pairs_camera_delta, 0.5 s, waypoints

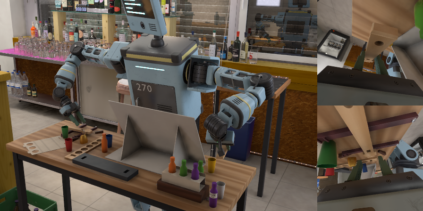R -450 97 2038, 62 78 -9, 45 -27 85, 46. L 284 182 1542, 30 51 81, -93 -2 36, 29. Base. Camera 791, 1 -95 -31

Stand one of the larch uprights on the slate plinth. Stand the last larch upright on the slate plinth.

R: position x=+0 y=+35 z=+12 rotation rx=+0.1 ry=+0.1 rz=+0.3 | L: position x=+0 y=+0 z=+0 grip=-28 | base forward=+0 left=+0 turn_left=+0.0
